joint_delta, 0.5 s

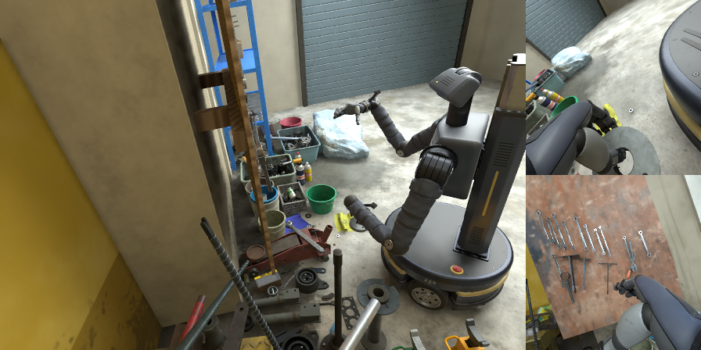R joints 40 17 4 107 -94 76 -153, 533 -108 745, -12 93 -34, 87 27 42, 96, tips 15 -12 123, 21 106 124, 4 106 125, -13 107 122, -28 104 102. L joints 9 20 -34 98 51 -69 -44, 391 47 239, -8 -2 -100, -24 97 0, 24, tips 15 -23 125, 21 -63 125, 3 -62 126, -13 -55 121, -28 -59 110. Torso joints 236. Camera -39 1272 1370, 56 -64 -53, -80 -58 -14

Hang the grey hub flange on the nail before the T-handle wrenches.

R499500500501500500500500 L569533524680411374630485t502465487i499515494m502512495r500502499l500500500
